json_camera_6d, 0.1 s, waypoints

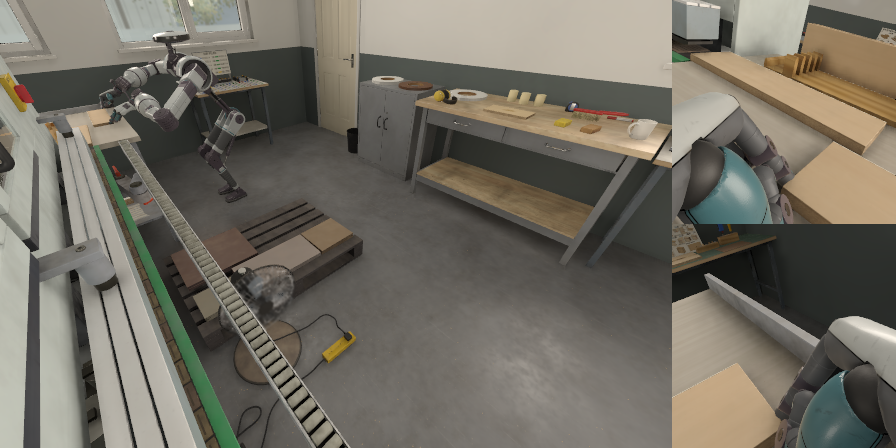R -1878 -940 2276, -8 99 -7, -99 -7 13, 0, tips 30 54 100, 24 74 157, 9 55 94. L -1587 -738 2011, -68 65 34, -6 -52 85, 0, tips 30 -55 100, 29 -87 159, 9 -55 93. Base. Camera 1518, -2 -79 -61
{"right": {"position": [-1.878, -0.940, 2.276], "rotation": [-0.124, -0.082, -0.989, -0.989, -0.069, 0.130], "gripper": 0.000, "thumb": [0.030, 0.054, 0.100], "index": [0.024, 0.074, 0.157], "middle": [0.009, 0.055, 0.094]}, "left": {"position": [-1.587, -0.738, 2.011], "rotation": [-0.727, -0.562, -0.395, -0.064, -0.516, 0.854], "gripper": 0.000, "thumb": [0.030, -0.055, 0.100], "index": [0.029, -0.087, 0.159], "middle": [0.009, -0.055, 0.093]}, "base": [0.000, 0.000, 0.000]}

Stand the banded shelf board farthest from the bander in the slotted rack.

{"right": {"position": [-1.869, -0.929, 2.270], "rotation": [-0.110, -0.079, -0.991, -0.992, -0.045, 0.114], "gripper": 0.000, "thumb": [0.029, 0.054, 0.100], "index": [0.027, 0.051, 0.150], "middle": [0.008, 0.055, 0.094]}, "left": {"position": [-1.596, -0.744, 2.021], "rotation": [-0.721, -0.578, -0.382, -0.029, -0.526, 0.850], "gripper": 0.000, "thumb": [0.029, -0.053, 0.100], "index": [0.028, -0.047, 0.148], "middle": [0.009, -0.055, 0.093]}, "base": [0.000, 0.000, 0.001]}
